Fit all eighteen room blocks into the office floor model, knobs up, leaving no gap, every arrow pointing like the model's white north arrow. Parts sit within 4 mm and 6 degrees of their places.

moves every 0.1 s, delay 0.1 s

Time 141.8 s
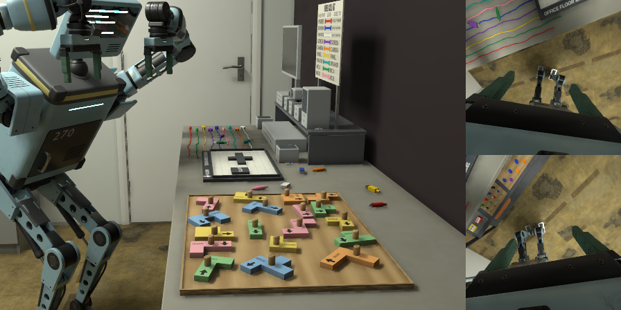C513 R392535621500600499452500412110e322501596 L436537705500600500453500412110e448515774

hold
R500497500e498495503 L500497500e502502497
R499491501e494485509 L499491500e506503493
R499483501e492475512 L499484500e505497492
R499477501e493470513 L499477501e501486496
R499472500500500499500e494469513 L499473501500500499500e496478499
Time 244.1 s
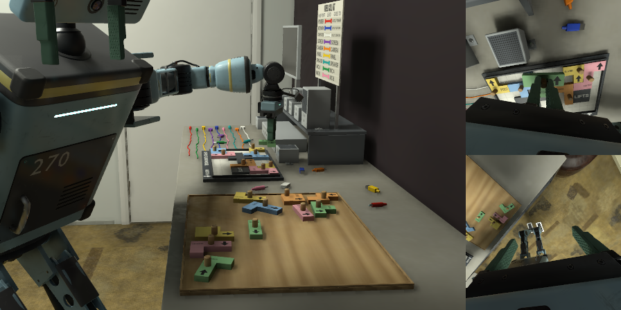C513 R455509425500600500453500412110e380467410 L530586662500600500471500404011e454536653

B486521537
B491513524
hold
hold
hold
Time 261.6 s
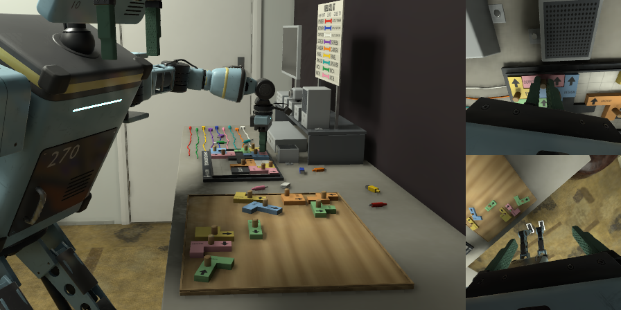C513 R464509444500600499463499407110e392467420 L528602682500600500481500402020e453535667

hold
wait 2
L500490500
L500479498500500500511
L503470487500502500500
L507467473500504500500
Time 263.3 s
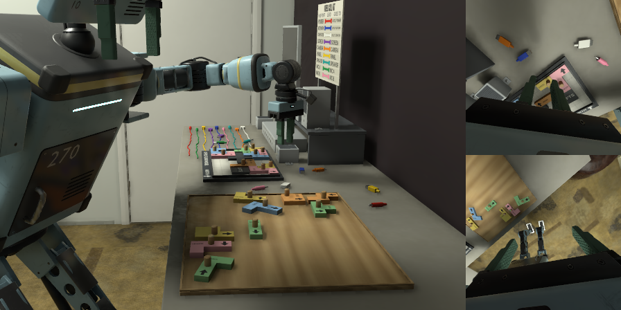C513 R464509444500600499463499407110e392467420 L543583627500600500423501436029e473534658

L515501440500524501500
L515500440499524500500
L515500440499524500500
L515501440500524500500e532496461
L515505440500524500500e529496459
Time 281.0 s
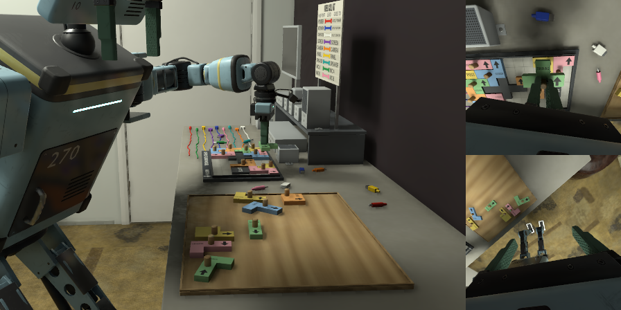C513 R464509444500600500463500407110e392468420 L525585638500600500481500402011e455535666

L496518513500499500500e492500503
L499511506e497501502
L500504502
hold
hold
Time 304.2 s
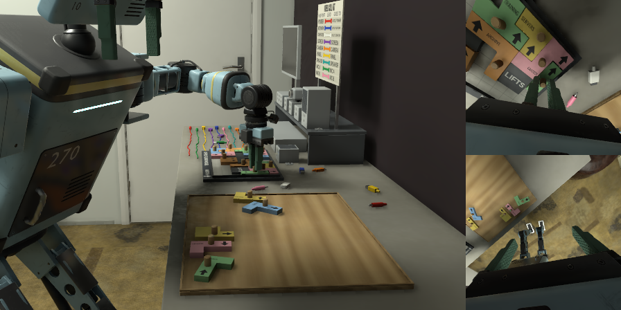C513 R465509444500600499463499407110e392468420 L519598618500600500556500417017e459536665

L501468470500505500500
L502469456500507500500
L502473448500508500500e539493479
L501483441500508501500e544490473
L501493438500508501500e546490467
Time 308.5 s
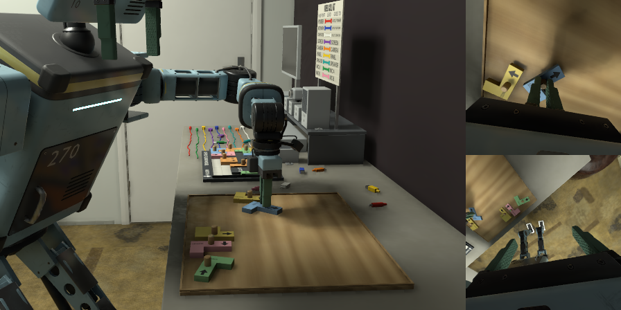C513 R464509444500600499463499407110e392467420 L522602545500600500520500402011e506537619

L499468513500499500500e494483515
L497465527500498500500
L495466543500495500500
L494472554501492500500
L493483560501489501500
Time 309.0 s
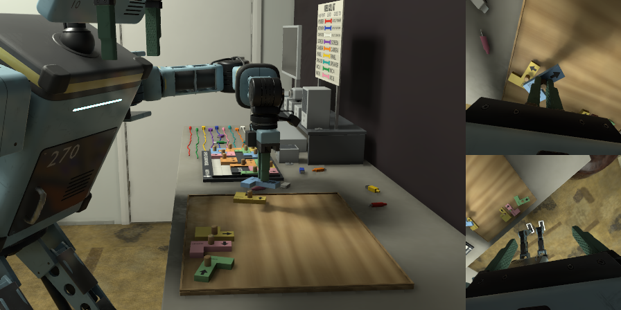C513 R464509444500600500463500407110e392467420 L521587556500600500524500403011e500531630

L493494562500487501500
L493499564500487500500
L493500565501487500500
L492500565501487500500
L491499563501487500500
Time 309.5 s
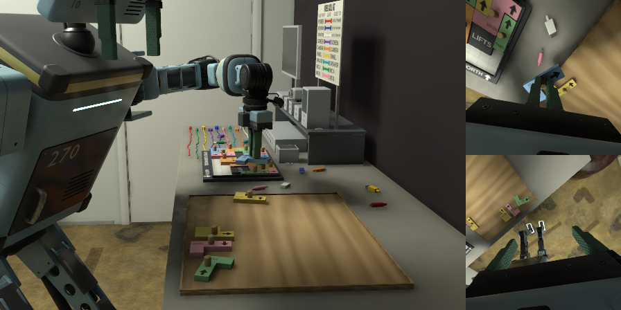C513 R464509444500600500463500407110e392467420 L516582590500600500545500411011e477532655

L488500562501487500500
Re499500500 L485500563501487500500e445510522
L484501563500487500500
L484504561500487500500
L485511554501488501500
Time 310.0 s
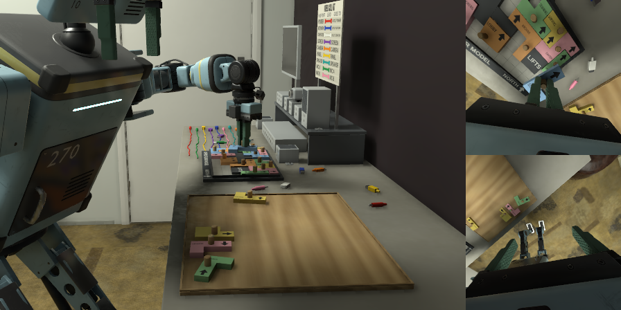C513 R464509444500600500463500407110e392467420 L509582624500600500565500424011e447537668

L487518545501490501500e466506505
L492522529501494500500e477506503
L497519515
L498512506500499500500
hold
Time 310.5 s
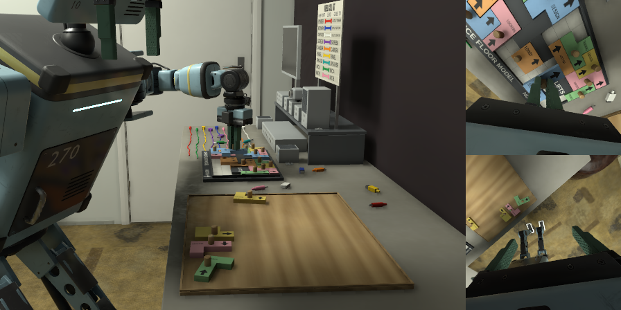C513 R464509444500600499463500407110e392467420 L502591644500600501576501435011e431539670

L500500500
hold
hold
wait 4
L501505501
L501510502501500501500
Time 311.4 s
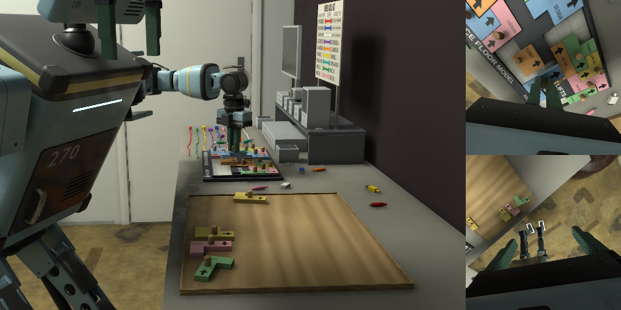C513 R464509444500600499463499407110e392467420 L502592644500600500576500435011e430539670

L500513501
L500514500
L500512500
L500508500
L500506500
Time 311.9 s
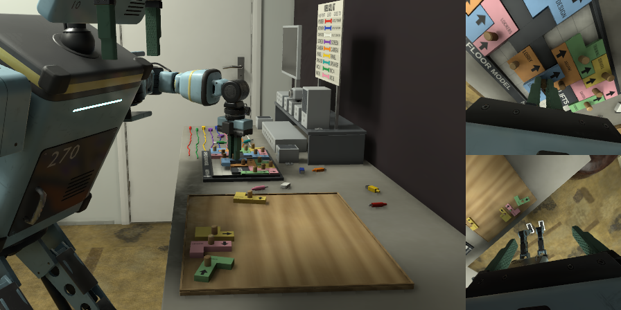C513 R464509444500600499463499407110e392467420 L502599645499600501576502435011e431538670

L500506500
L500505500
L500504500
hold
hold
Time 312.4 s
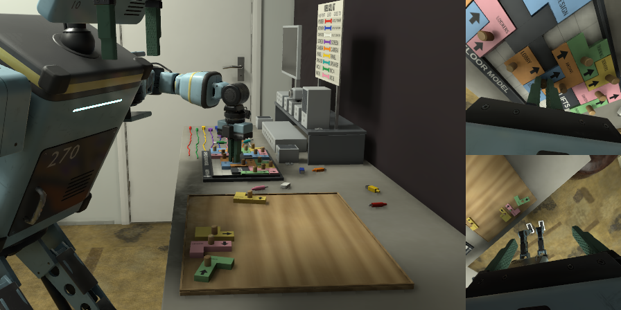C513 R464509444500600499463499407110e392467420 L503602645499600501576502435011e432538670

L500501500500500500510
L500501500500500500506
hold
hold
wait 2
L500490500e500503500
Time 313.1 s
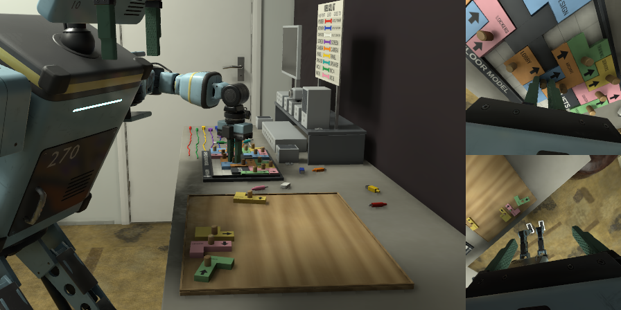C513 R464509444500600499463499407110e392467420 L503602645499600501576502435017e432538670

L501479498500500500512e501504500
L504471487500501500500
L507468472500504500500
L511468459500510500500
L514473450500515500500
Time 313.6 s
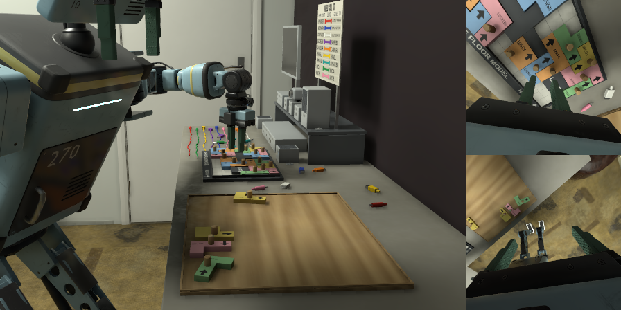C513 R464509444500600499463499407110e392467420 L505589637499600501573501432029e435538670

L516483443499519500500
L516493441499522500500
L514498439500523500500
L512500438500523500500
L509501437499523500500
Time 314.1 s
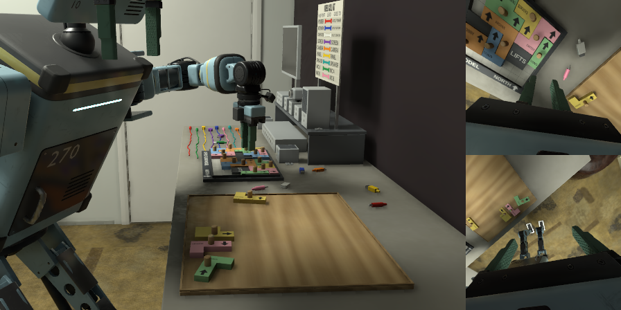C513 R464509444500600499463499407110e392467420 L513582606500600502542502409029e461534664

L505501438499523500500e549492469
L499505438499523500500e546491466
L496509440499523500500
L494516448499520500500
L494521457499517500500
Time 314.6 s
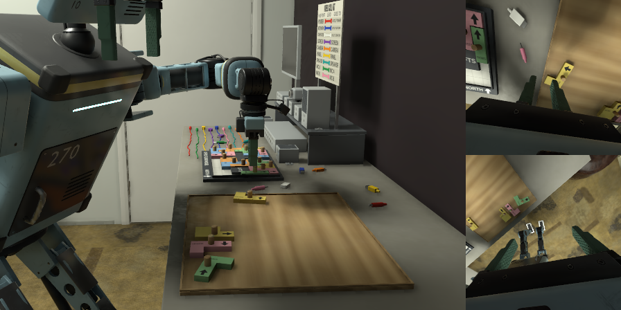C513 R464509444500600499463499407110e392467420 L515585572500600501501501400029e487531647

L496522471499511500500
L498518483499506500500
L499510493
L499503498
hold
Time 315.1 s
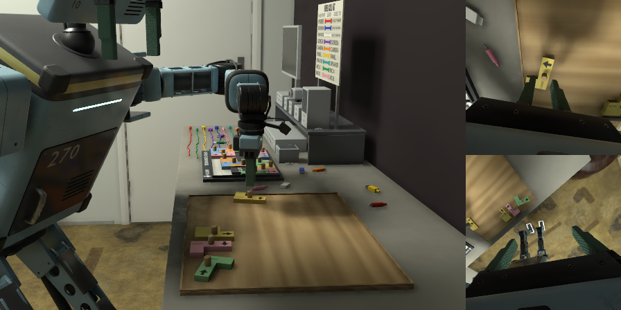C513 R465509444500600499463499407110e392467420 L514594561500600500486500401029e497533636

hold
hold
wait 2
L500506499
L499513498
L499517498
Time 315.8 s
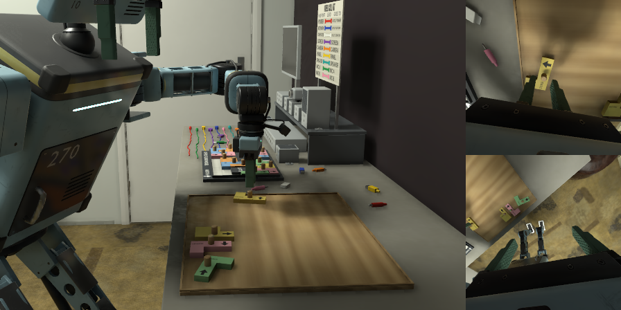C513 R464509444500600499463499407110e392467420 L513595561500600500486500401029e497534636

L500518499e501503499
L500514500
L500508500
hold
L500501500
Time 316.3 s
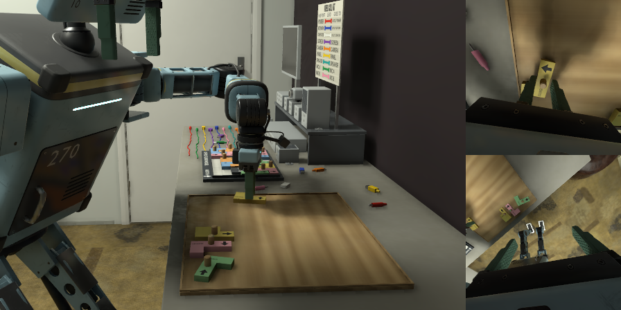C513 R464509444500600499463499407110e392467420 L513602560500600500486500401029e497536635

L500500500500500500470
hold
hold
hold
hold
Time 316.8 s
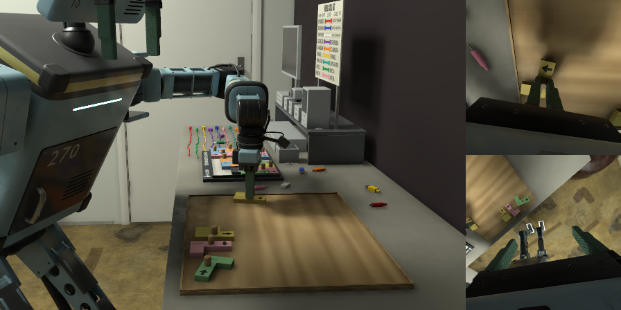C513 R464509444500600499463499407110e392467420 L513602560500600500486500401011e497536635

hold
L500490500
L501480502
L502471510500501500500
L503467520500503500500
L505468535500507500500
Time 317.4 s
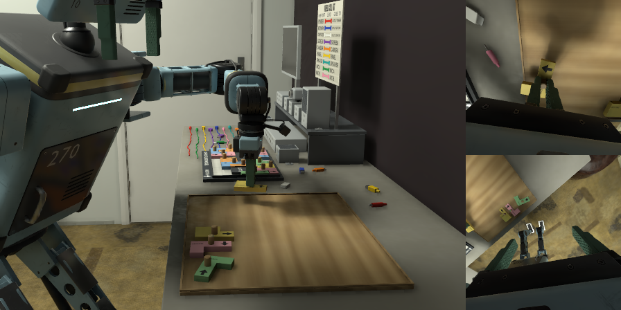C513 R465509444500600499463500407110e392467420 L514593563500600500485500401011e496534637

L506472547501513500500
L506481555501519500500
L504490557501522501500
L501496559500524500500
L496499559500525500500
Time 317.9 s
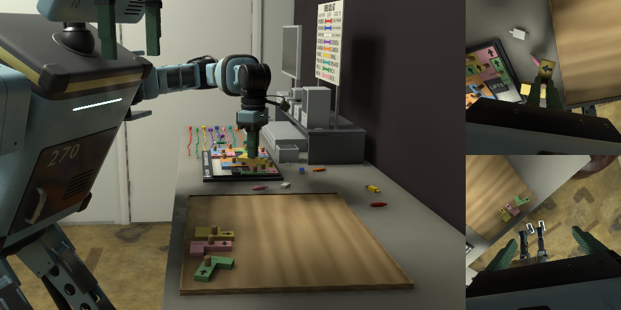C513 R464509444500600500463500407110e392467420 L516582590500600500456500410011e479532654

L491500558501524500500
Re500501500 L488500559501524500500e449509522
L484500557501525500500e448512519
L479500555500525500500
L475499553501525500500
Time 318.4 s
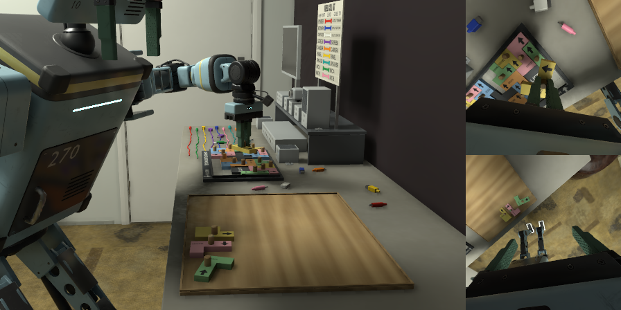C513 R465509444500600500463500407110e392467420 L508582622500600500421500439011e451536667

L472500552501525500500e445510505
L471502551501524500500
L471506549500524500500
L474513542500521500500e456507495
L479518533501517499500e465506495
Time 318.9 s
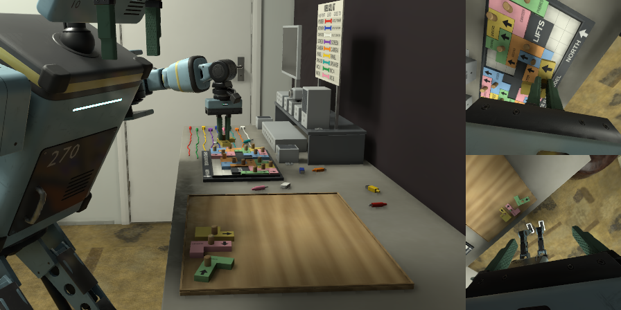C513 R464509444500600499463500407110e392467420 L492584649501600500402501479011e422541670

Re500501499 L487520522501511500500e478504496
L494518512e489502498
L498511504500501500500
hold
L500499500
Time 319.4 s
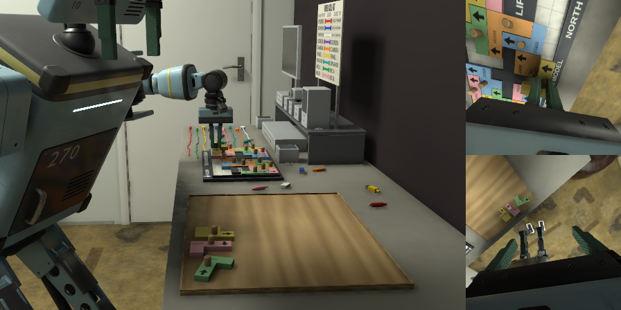C513 R465509444500600499463499407110e392468420 L487593657501600500400501492011e411543668

hold
hold
hold
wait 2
L500505501
L501511502499500500500
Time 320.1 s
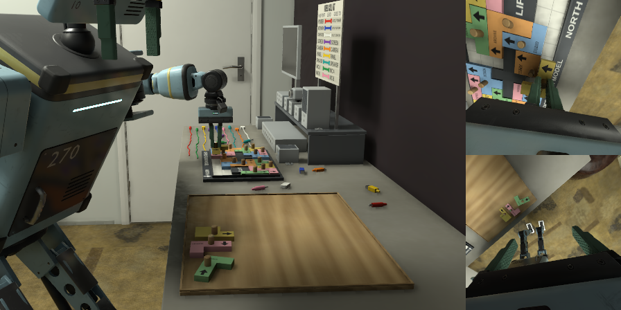C513 R464509444500600499463499407110e392468420 L487592657501600500400501492011e411543668

L501513501
L500513500
L500511500e500505499
L500508500
L500507500
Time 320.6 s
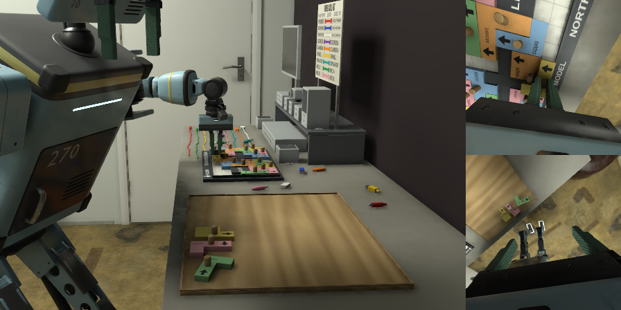C513 R464509444500600499463499407110e392467420 L488599657501600500400501492011e411544668

L500507500
L500506500
L500505500
hold
hold
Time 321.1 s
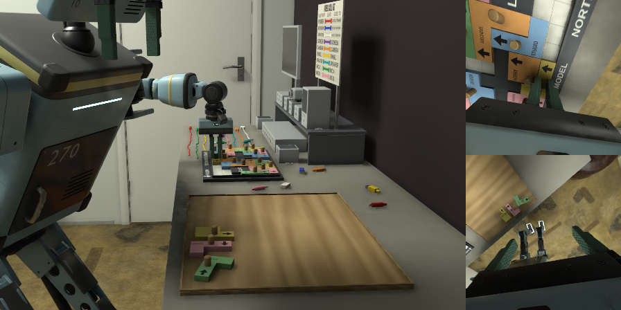C513 R464509444500600499463499407110e392467420 L487602657501600500400501492011e411544668

L500501500500500500510
L500501500500500500506
hold
hold
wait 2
L500489500
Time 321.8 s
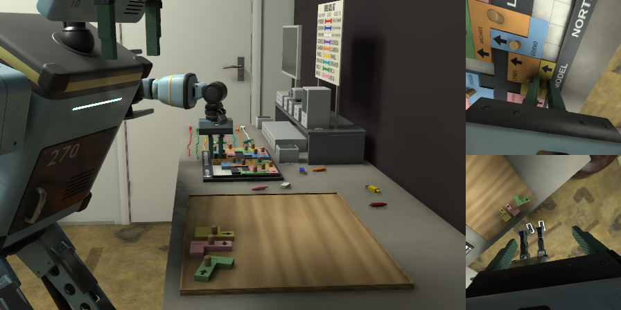C513 R464509444500600499463499407110e392467420 L487602657501600500400501492017e411544668

L502478498500500500512
Re500501500 L507471488500501500500e510497502
L514468476500502500500e522498504
L522468464500503500500e536496505
L527473455500503500500e545492505
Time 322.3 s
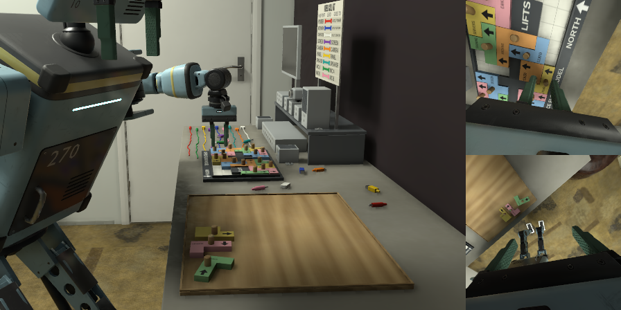C513 R464509444500600499463499407110e392467420 L492589651502600500400502494029e415543669

L530483449500503500500e553490502
L530493447500503501500e556492498
L528498445500503501500
L526500444500503500500
L521501441500503500500
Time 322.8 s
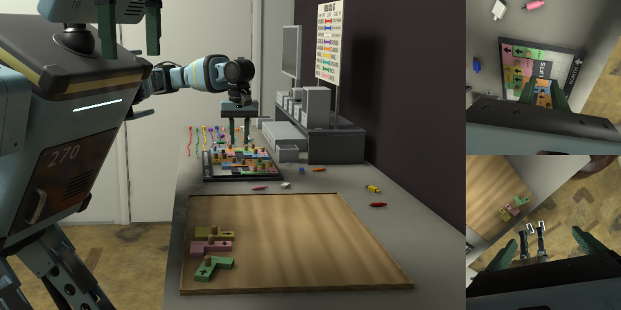C513 R465509444500600499463499407110e392467420 L508582623501600500400501500029e444538669

L517501439499503500500
L512500439499503500500
L508500438500503500500
L502500437500503500500e550490468
L497500438499503500500e545490464
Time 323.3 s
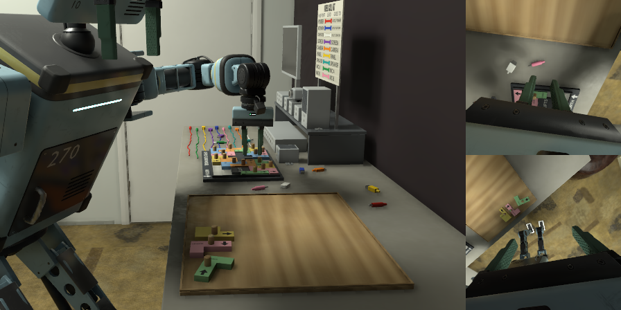C513 R464509444500600499463499407110e392467420 L516582590500600501400500505029e474533657

L492499439499503500500e541491462
L488500440500503500500e539493458
L485500440500503500500e537492452
L482500441499503500500e532493451
L480500441499503500500e529494445
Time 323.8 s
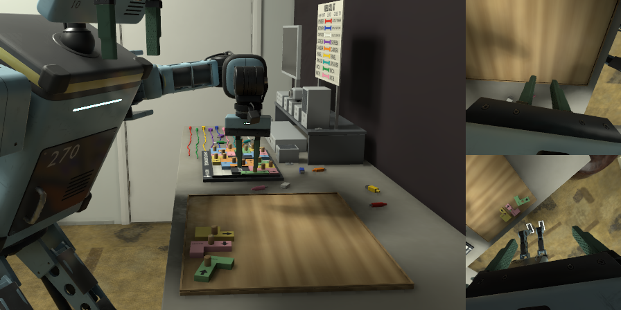C513 R464509444500600499463499407110e392467420 L510582556500600501401500511029e497528635

L479500442500503500500e525494444
L479500441500503500500
L480501440499503500500
L480505442499503500500
L480509444499503500500e506503441
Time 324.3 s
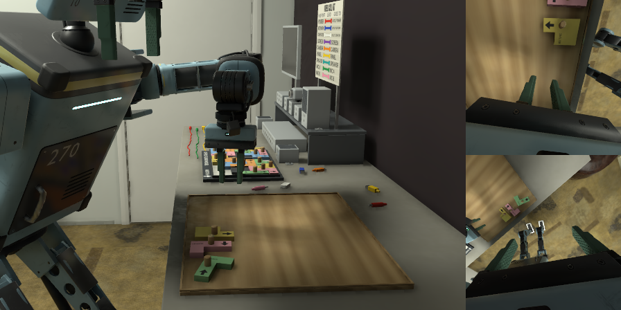C513 R464509444500600499463499407110e392467420 L500583524501600500401500516029e510525603

L482516450500503500500e502505447
L486520460500503500500e499510457
L490520472499503500500e498511471
L494519485e498510482
L498511493500501500500
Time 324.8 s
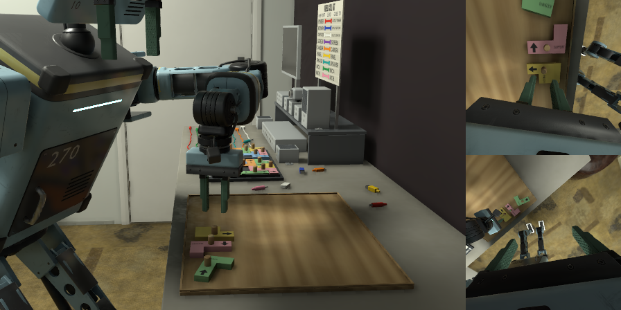C513 R464509444500600499463499407110e392468420 L493592502500600500402500521029e512529577

hold
hold
hold
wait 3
L501506499
L501512498
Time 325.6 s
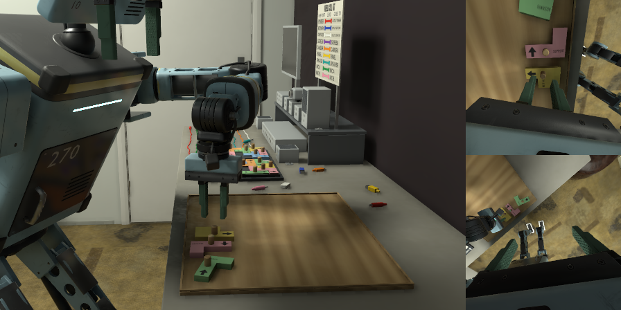C513 R464509444500600499463499407110e392468420 L492594501500600501402500522029e512531575

L500517499
L500518500
L500514500
L500508500
hold
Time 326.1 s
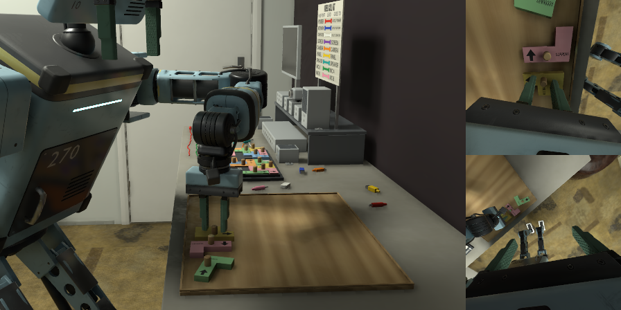C513 R465509444500600499463499407110e392468420 L493601501500600501402500522029e512535574

L500501500
L500500500499500500470
hold
hold
hold
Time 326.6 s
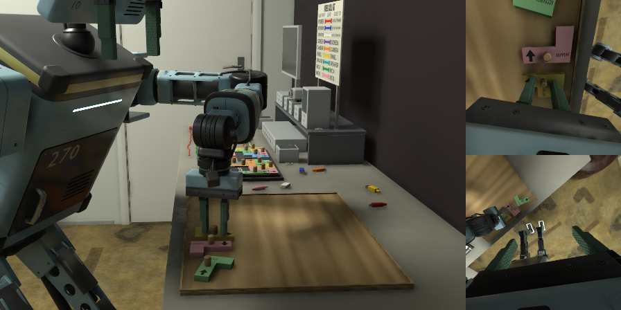C513 R464509444500600499463499407110e392468420 L493602501500600500402500522029e512536574

hold
hold
hold
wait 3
L500490500
L501479502
